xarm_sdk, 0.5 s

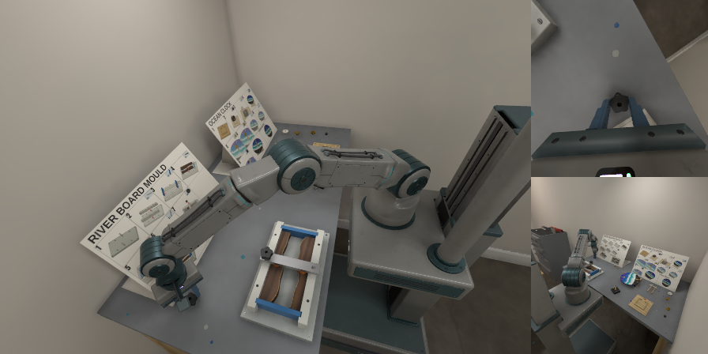R 591 417 27, 0 0 -100, 56 83 0, 34. Base. Camera 249 604 704, 27 -70 -66, -96 -28 -9
arm.set_servo_cartesian([591.2, 417.4, 26.6, -179.8, 0.0, 145.8])
arm.set_gripper_position(264)
base.move(0.0, 0.0, 0.0)

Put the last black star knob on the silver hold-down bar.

arm.set_servo_cartesian([567.2, 406.5, 91.9, -179.9, 0.1, 157.0])
arm.set_gripper_position(11)
